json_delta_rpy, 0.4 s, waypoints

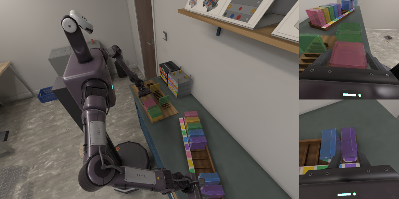R 472 -598 103, 69 -19 -70, -27 -96 0, 45. L 374 166 75, 15 -91 -38, -99 -13 -9, 98. Base. Camera 225 -732 943, 13 72 -68, 96 -27 -10

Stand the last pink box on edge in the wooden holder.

{"right": {"position": {"x": -4.5, "y": -1.3, "z": 6.2}, "rotation": {"roll": 0.1, "pitch": 0.4, "yaw": 0.0}, "grip": 0.51}, "left": {"position": {"x": 5.0, "y": 4.7, "z": -8.2}, "rotation": {"roll": -0.9, "pitch": 1.0, "yaw": 0.0}, "grip": 0.81}}
